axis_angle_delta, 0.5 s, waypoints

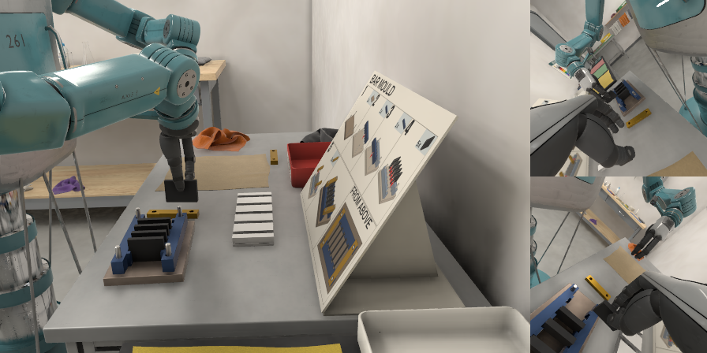R 379 -76 112, -1 0 -100, 0 100 0, 3, tips 15 37 124, 21 55 125, 3 54 125. L 345 135 151, 0 -1 -100, -10 100 -1, 36, tips 15 -21 124, 21 -72 125, 4 -73 125. Base. Camera 527 -821 383, 0 94 -34, 100 -1 -3

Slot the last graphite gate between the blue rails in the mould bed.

right position: -4.5 0.3 -1.6; rotation: 0.20 0.77 0.61 1.4; gripper: 0.0; thumb: 0.0 1.6 -0.6; index: 0.0 -1.0 -0.4; middle: 0.1 -0.7 -0.4
left gripper: 3.6; thumb: 0.0 0.0 0.0; middle: 0.0 0.1 0.0
